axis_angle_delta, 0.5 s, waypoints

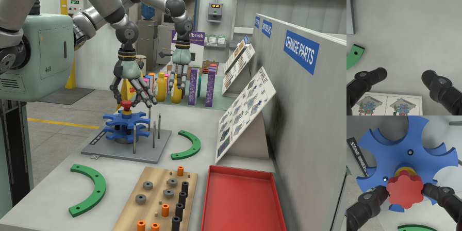R 387 7 158, -1 0 -100, 97 -24 -1, 39, tips 0 -28 145, 23 99 132, 0 29 147, -23 101 130. L 539 267 174, 0 -1 -100, 0 100 -1, 41, tips 0 30 145, 23 -102 129, 0 -28 146, -23 -100 131. Base. Camera 704 -1021 495, -13 93 -34, 98 16 6

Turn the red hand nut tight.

right position: 0.0 -0.1 0.0; rotation: -0.01 0.00 -1.00 63.0; gripper: 2.4; thumb: 0.0 1.0 -0.3; index: 0.0 -1.2 0.8; middle: 0.0 -1.8 -0.5; ring: 0.0 -1.2 0.9
left position: 0.0 0.0 0.0; rotation: 1.00 0.05 0.05 0.1; gripper: 4.1; thumb: 0.0 0.0 0.0; index: 0.0 0.1 0.0; middle: 0.0 0.0 0.0; ring: 0.0 -0.3 -0.3
base: 0.0 0.0 0.0
